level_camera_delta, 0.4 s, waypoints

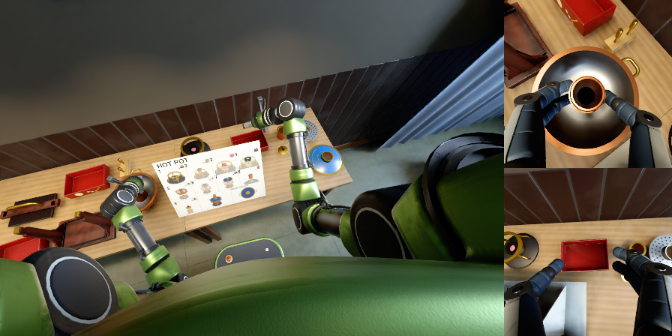R 21 664 545, -19 82 54, 94 0 33, 71, tips 0 -45 145, 12 44 146, -12 44 146. L -517 785 282, -53 82 21, 38 0 93, 39, tips 0 28 144, 12 -28 146, -12 -29 146. Base. Camera 907, 0 90 44, 100 0 0

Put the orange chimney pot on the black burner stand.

R500500500500500500501t500499500i500500500m500500500 L519422608501559500485t500474490i500522493m500523493 B500500500
